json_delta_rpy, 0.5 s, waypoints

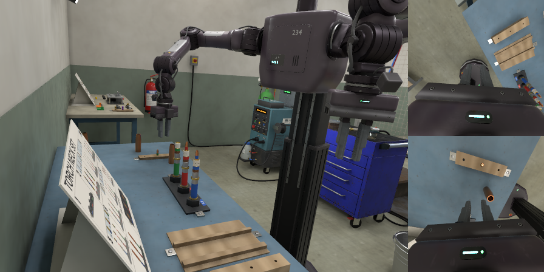R 421 -354 138, -1 0 -100, -100 -7 1, 24. L 449 399 287, 0 0 -100, 63 -78 0, 20. Base. Camera 1002 612 434, -62 -74 -25, -78 62 8

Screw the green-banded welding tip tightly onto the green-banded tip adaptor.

{"right": {"position": {"x": -22.5, "y": -82.8, "z": -59.3}, "rotation": {"roll": -0.5, "pitch": -0.4, "yaw": 36.3}}, "left": {"position": {"x": 0.1, "y": -0.2, "z": -0.3}}}
